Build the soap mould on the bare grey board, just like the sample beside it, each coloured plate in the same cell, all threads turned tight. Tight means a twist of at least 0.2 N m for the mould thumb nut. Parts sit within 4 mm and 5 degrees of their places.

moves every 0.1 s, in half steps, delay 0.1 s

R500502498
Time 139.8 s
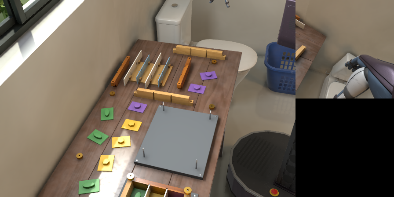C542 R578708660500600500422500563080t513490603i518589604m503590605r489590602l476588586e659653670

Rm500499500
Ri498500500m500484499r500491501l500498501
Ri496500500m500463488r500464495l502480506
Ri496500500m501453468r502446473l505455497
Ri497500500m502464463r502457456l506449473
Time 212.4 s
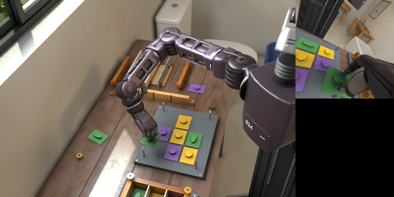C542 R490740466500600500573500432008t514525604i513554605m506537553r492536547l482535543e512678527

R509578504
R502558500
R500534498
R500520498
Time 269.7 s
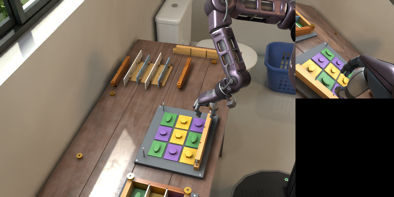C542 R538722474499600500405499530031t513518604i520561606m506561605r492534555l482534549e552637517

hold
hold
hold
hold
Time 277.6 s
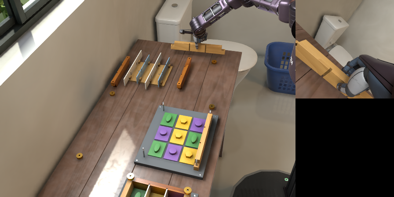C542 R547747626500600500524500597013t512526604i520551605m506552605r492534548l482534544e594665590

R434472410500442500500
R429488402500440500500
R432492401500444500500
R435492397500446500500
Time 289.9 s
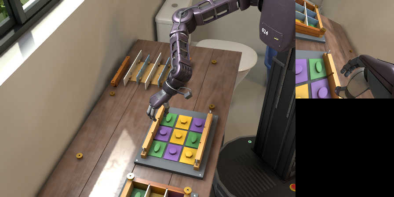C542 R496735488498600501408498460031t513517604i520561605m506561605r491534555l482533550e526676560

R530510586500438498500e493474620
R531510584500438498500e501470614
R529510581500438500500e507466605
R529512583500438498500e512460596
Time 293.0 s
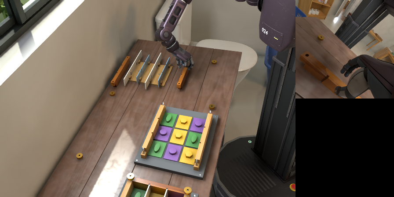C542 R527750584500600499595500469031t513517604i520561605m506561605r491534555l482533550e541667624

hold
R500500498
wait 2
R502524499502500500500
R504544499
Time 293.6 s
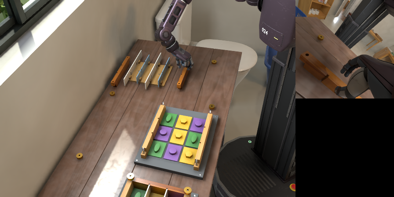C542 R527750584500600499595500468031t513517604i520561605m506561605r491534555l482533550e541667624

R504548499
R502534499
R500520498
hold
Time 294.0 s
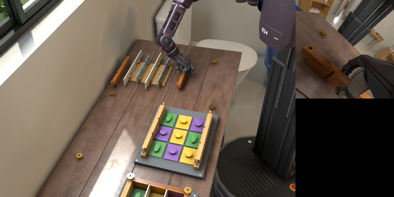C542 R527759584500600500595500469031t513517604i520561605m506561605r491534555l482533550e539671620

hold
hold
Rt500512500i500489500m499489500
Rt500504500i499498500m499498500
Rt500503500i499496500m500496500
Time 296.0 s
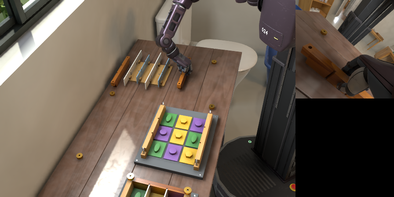C542 R527759584500600500595500469013t513526604i521551606m505552605r492534550l482533545e539671620

R486440464500514500500e498466508
R475434434500524500500r500501499l500501499
R466436411500532500500
R464442403500534500500
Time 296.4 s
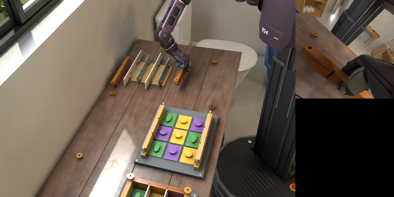C542 R525748578500600500592500461013t513526604i521551606m505552605r492534548l482534544e539666621

R463446400500536500500
R463444398500538500500m500492497r500501499l500501499
R463446400500538500500
R463446400498538500500e473478458
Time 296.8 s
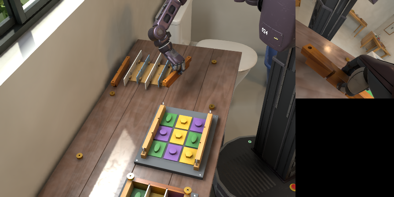C542 R517737559500600501580500439013t513526604i521551606m505552605r492535548l482535543e534664615

R463446400498536500500
R462446402500536500500
R462446402500536502500
R464444403500538502500
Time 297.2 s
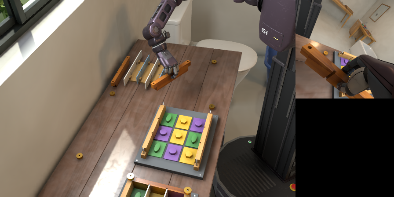C542 R509726539501600501562500421013t513526604i521551606m505552605r492535547l482535542e528661605

R465444401500538502500e479468443
R465444401500538500500e478464437
R465446401500536500500e484464432
R464446403498536500500e485464426
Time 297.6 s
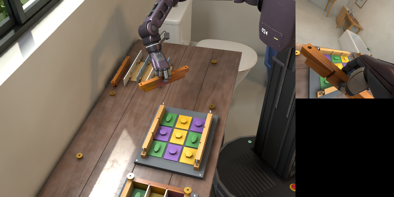C542 R501715520500600501540500408013t513526604i521551606m505552605r492535547l482535542e524656593

R463446400498536501500
R466450405500536502500
R474482423500530502500
R482514446500520502500t503518494i497490496r499501500
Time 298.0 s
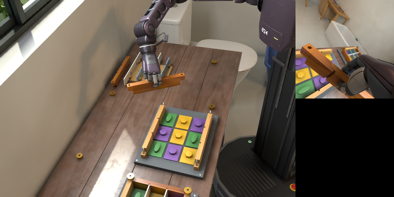C542 R493704500501600500516500401013t513526604i521551606m505552605r492535547l482535542e522650578

R492524473500510500500
R498512491500504500500
hold
R504500501500500502500
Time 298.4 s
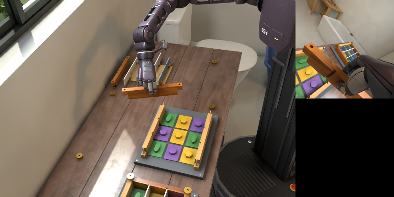C542 R490706493501600500506500400013t513526604i519552605m505552605r491536547l481536542e521651571

hold
hold
R502504499
R502516500e500506500
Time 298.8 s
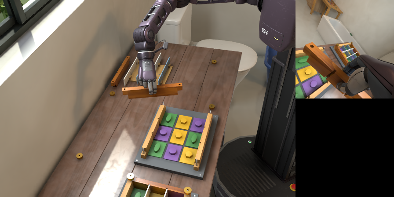C542 R490706493500600500506500400013t513526604i519552605m505551605r491536547l481536542e521651571

R502530499e500520498
R502544499e500534498
R502554499e500546500
R502558500e500550502
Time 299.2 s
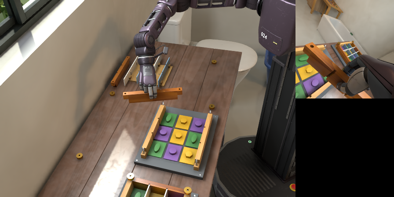C542 R490713493500600500506500400013t513526604i519552605m505551605r491536547l481536542e521656571

R504548501t501518494i499490497e500542502
R504544499e500538500
R504544499e500542500
R502550499e500546500
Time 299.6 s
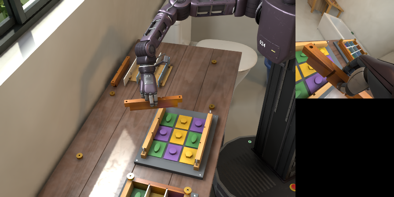C542 R490723493500600500506500400013t513526604i519552606m505552605r491536547l481536542e521665571

R502546500e500542500
R502546499e500540500
R502540499e500538500
R502530499e500530500
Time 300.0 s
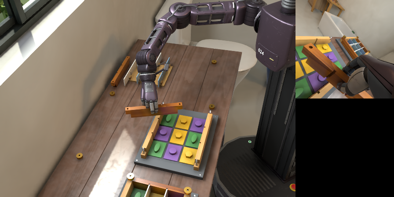C542 R490732493500600500506500400013t512526604i519551606m505552605r491536547l481536542e521675571

Re500512500
hold
hold
hold
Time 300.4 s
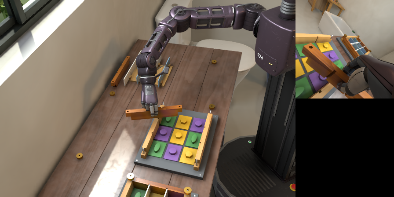C542 R490735493500600500506500400013t512526604i519551606m505552605r491536547l481536542e521679571

hold
hold
R505480495500502500500
R508462483500504500500
R519466449500512500500
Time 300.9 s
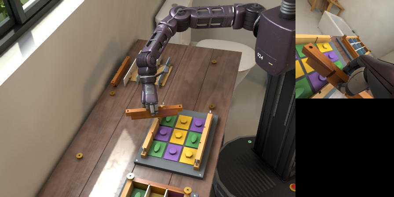C542 R490732493500600500505500400013t512526604i519551606m505552605r491536547l481536542e521679571

R529490415500522500500
R537512392500528500500
R536520385498530501500e521482406
R538522388498530501500e529484400
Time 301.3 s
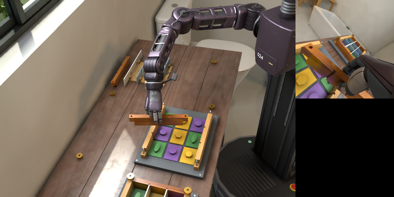C542 R496732473501600500488500401013t512526604i519551606m505552605r491536547l481536542e524675555

R537524390498528501500e538490396
R535530401498526501500
R528534418498522501500
R519534447500514500500e527526449
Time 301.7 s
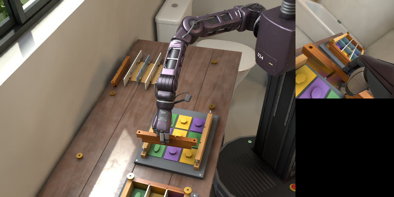C542 R502736455500600499472499404013t512526604i519551606m505552605r491536547l481536542e529674540

R511532474500508500500e513528474
R502524492
R500516498
R502510499
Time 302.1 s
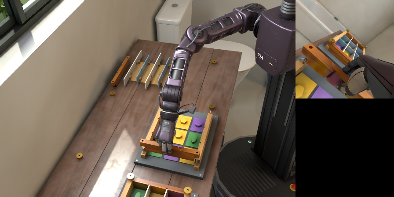C542 R503742450500600499467499405013t512526604i519551606m505552605r491536547l481536542e533680533

hold
R502504500
hold
hold
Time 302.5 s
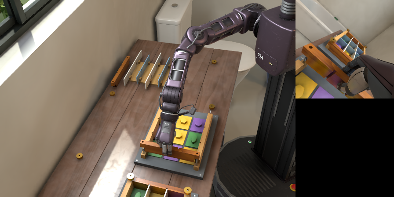C542 R503743450500600499468499405013t512526604i519551606m505552605r491536547l481536542e533681532

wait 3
R504500501
hold
R504500501
hold
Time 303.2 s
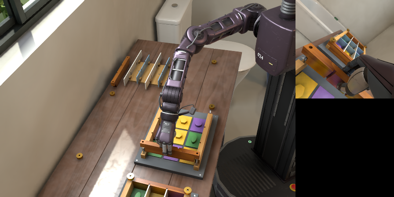C542 R503743450500600498468499405013t512526604i519551606m505552605r491536547l481536542e533681533

hold
R500512500500500502500
R500524500500498502500
R502526500
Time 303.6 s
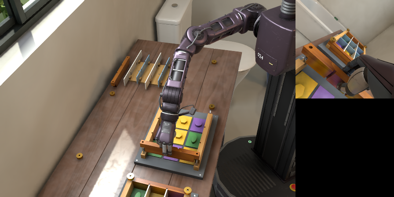C542 R503744450499600498468498405013t512526604i519551606m505552605r491536547l481536542e533681533

R502518500
R502512500
R502512499
hold
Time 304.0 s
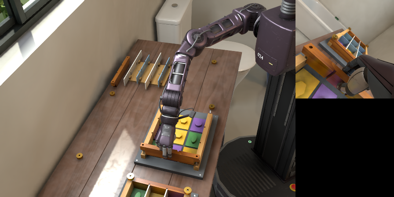C542 R503748450499600498468498405013t512526604i519551606m505552605r491536547l481536542e533685532

hold
R502500500
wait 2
R500504498
R500510498
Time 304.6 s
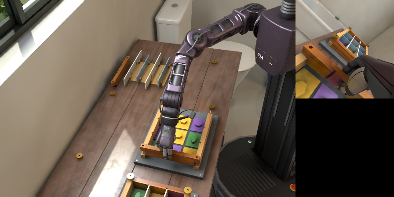C542 R503748450499600498468498405013t512526604i519551606m505552605r491536547l481536542e533685532

R503522497
R502530499
R502530499e504520501
R502522499500500502500e501518504
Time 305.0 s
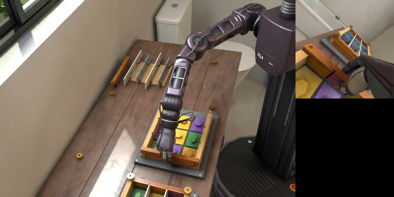C542 R503753450499600498468498405013t512526604i519551606m505552605r491536547l481536542e534688531

R502512500
hold
hold
hold
Rt501509497i500495498m500496498
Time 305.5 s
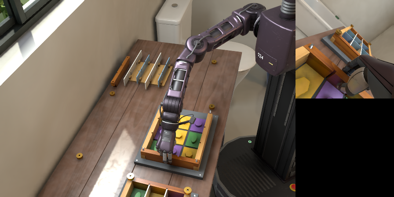C542 R503754450499600498468498405013t512525604i520552606m506552605r491536547l481536542e534691532

Rt500501500i500500501m500499500
Rt500498500i500502500m500502500
Rt500496500i499504500m500504500
Rt500492500i500510499m500510500r500500501l500500501
Rt500492500r501497503l501498503
Rt500496500i500505500m500505500r500499504l500499503
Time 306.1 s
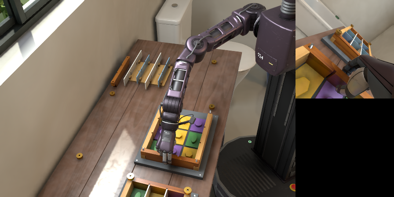C542 R503755450499600498468498405026t512519605i519558606m506559606r491536547l481535543e534691532

Ri500501500r500499503l501498505
Rr500500502l500499502
Rr500501503l500500501
R500486498r500501503l500500501
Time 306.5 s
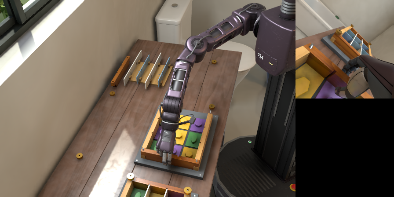C542 R503755450499600498468498405032t512517605i520561606m506562606r492534552l482533547e534691532

R500456498
R493438519498506500500
R483440553498516500500r500499501l500500501
R471462585498526500500l500500501e458436587
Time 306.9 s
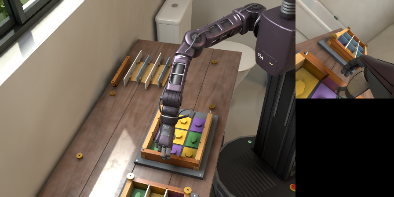C542 R502746452499600497466497406032t512517605i520561606m506562606r492535554l482533548e532686534

R462482604498532501500e461452602
R459496609498534501500r500499501l501500501
R458502611498534501500
R461504610498534501500
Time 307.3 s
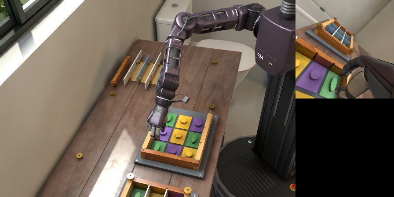C542 R494742473497600496447495416032t512517605i520561606m506562606r492534555l482533549e525676552

R460504612498536501500e488478590
R459502609498536501500
R458504611500536502500
R459504609500534502500
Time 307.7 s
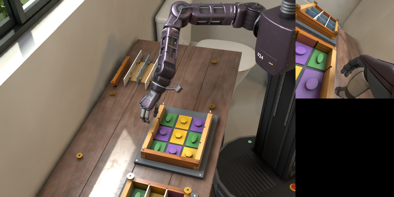C542 R485743495494600495428492431032t512517605i520561606m506562606r492533556l482533550e522673570

R458504611500534502500
R458504611499534504500e510496577
R460504612499534504500
R461502608499534504500
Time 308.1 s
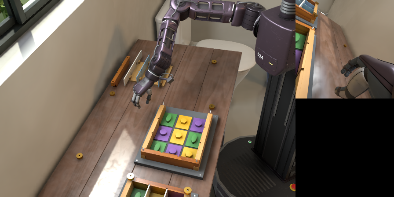C542 R477743517491600495414490450032t512517605i520561606m506562606r492533556l482533550e523675587

R458502611500536502500e519518575
R458504611500536502500e520520569
R458504611499534504500e522510561
R459502609501534504500
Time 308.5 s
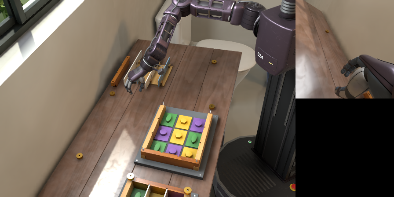C542 R468744540489599497405488472032t512517605i520561606m506562606r492533556l482533550e527678601

R459502609501534504500
R459500609501534504500
R459504609501534504500
R457504609501536504500e516498527
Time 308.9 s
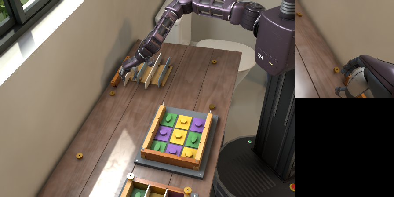C542 R460744562486599500401486495032t512517605i520561606m506562606r492533556l482533550e531680610

R459504609499536504500
R459502607501534504500
R459508609501534502500
R466520588501528502500
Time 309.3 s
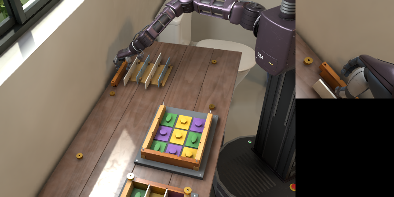C542 R451744584484599503403484519032t512517605i520561606m506562606r492533556l482533550e533681615

R478536554501518502500
R492538525501508502500
R498524508
hold
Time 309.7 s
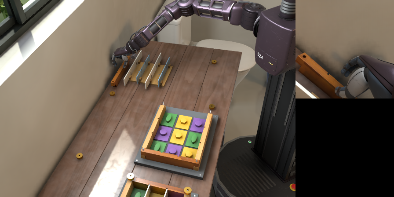C542 R447751595484598505406483529032t512517605i520561606m506562606r492533556l482533550e533685613

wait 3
R503500497
hold
hold
R500500498
